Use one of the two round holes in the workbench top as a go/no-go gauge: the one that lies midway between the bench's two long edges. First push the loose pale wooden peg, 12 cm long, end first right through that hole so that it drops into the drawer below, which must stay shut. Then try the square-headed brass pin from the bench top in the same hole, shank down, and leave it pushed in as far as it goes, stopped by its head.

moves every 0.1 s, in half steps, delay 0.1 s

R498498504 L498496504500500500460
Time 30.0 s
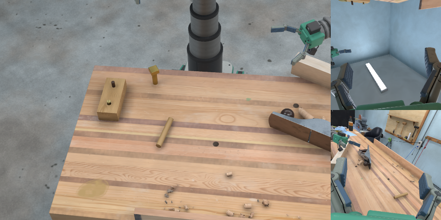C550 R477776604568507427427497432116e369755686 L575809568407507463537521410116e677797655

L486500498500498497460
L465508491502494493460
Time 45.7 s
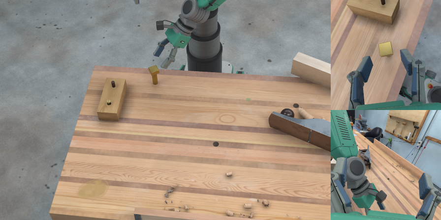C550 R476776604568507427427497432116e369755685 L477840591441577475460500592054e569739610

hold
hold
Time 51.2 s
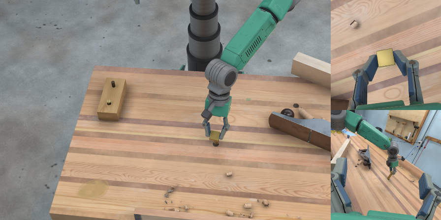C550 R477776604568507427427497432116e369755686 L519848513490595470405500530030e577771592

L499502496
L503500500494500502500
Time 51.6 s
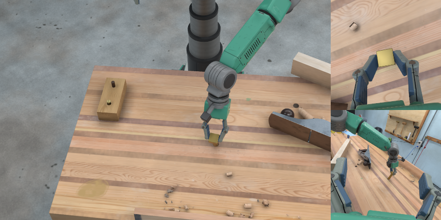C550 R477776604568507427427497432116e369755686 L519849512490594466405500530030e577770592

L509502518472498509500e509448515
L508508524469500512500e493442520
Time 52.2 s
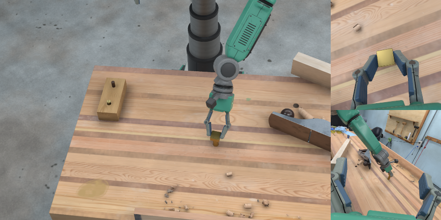C550 R477776604568507427427497432116e369755686 L521853517482579441405501530030e569754600

L504536512e488524491
L506538508
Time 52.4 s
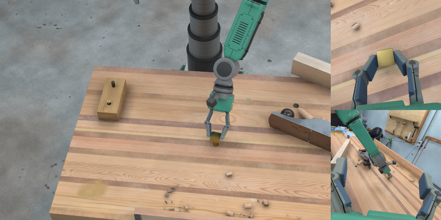C550 R476776604568507427427497432116e369755686 L520857518481577439405501530030e567755600

L505534506
L505522506
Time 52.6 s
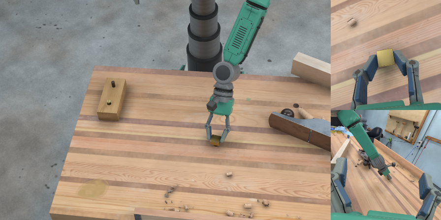C550 R477776604568507427427497432116e369755686 L521860518481577439405500530030e568757599

L502514506
L502506506
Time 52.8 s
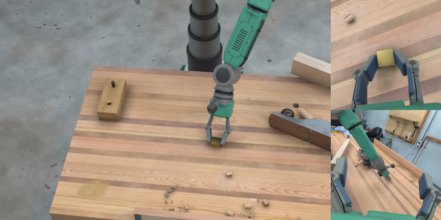C550 R477776604568507427427497432116e369755686 L521863518481577439405500530030e569759597

hold
L504500505
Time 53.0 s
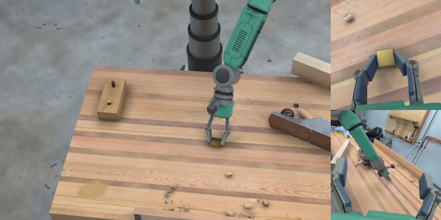C550 R477776604568507427427497432116e369755686 L521863518481577439405500530030e569760597

hold
L504500505501500502523
hold
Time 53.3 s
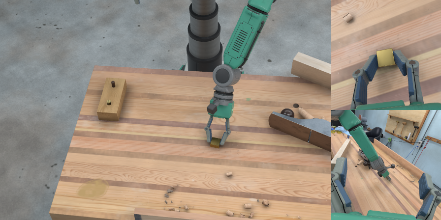C550 R477776604568507427427497432116e369755686 L521863518481577439405500530030e569760597

hold
hold
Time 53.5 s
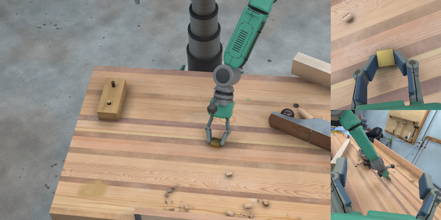C550 R477776604568507427427497432116e369755686 L520863519481577440405500530045e569760597

hold
hold
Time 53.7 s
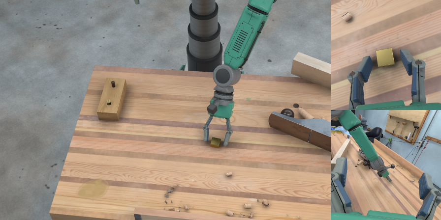C550 R477776604568507427427497432116e369755686 L521863519481577440405500530053e569760597

hold
L506488508
L509474518
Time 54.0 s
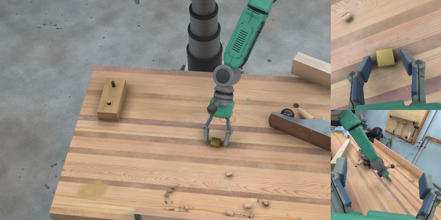C550 R477776604568507427427497432116e369755686 L521863519481577440405500530053e569759597

L512452531
L515432542
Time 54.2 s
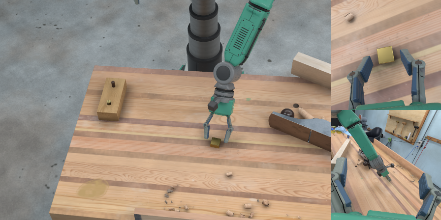C550 R477776604568507427427497432116e369755686 L521860521481577440405500530053e570758598

L517418548
L518414547
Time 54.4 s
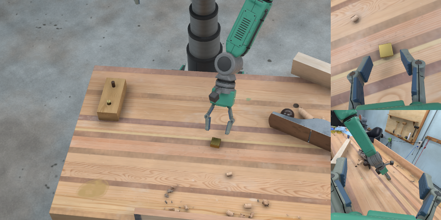C550 R477776604568507427427497432116e369755686 L523851526481577439405500530053e573747603

L516416543e503428550
L516416541e502432552
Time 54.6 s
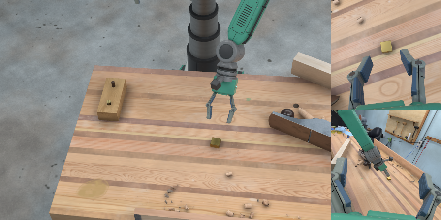C550 R477776604568507427427497432116e369755686 L524842530481577439405500530053e575739608

L514426537e504444548
L512442529
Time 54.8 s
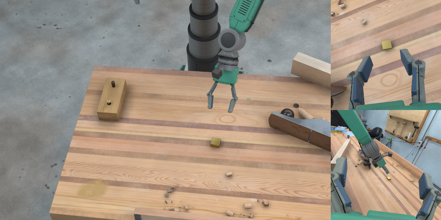C550 R477776604568507427427497432116e369755686 L526834534481577439405500530053e576733614

L507466520
L506484508
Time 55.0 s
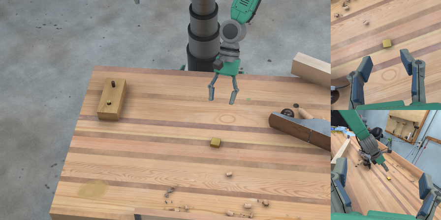C550 R477776604568507427427497432116e369755686 L526830536481577439405500530053e576730617

L502496503
hold
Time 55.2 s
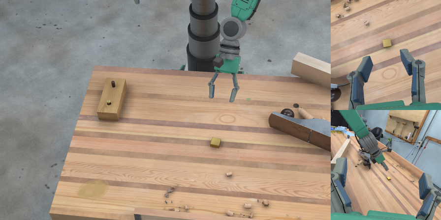C550 R477776604568507427427497432116e369755686 L526830536481577440405500530053e576729617

hold
hold
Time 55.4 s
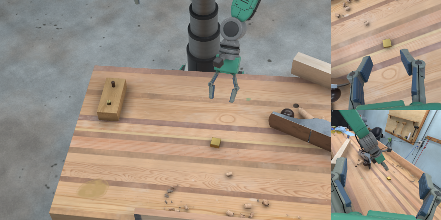C550 R477776604568507427427497432116e369755686 L526830536481577440405500530053e576729617

hold
hold
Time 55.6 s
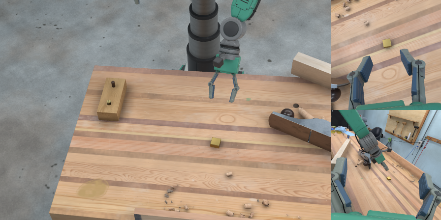C550 R477776604568507427427497432116e369755686 L526830536481577440405500530053e576729617

hold
hold
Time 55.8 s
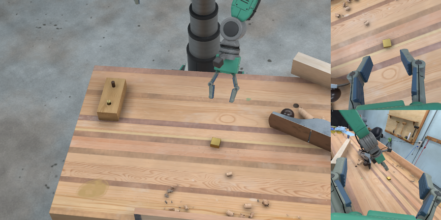C550 R477776604568507427427497432116e369755686 L526830536481577440405500530053e576729617

hold
hold
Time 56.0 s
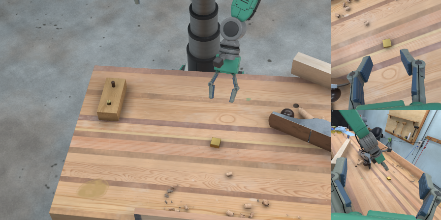C550 R477776604568507427427497432116e369755686 L526830536481577440405500530053e576729617

done
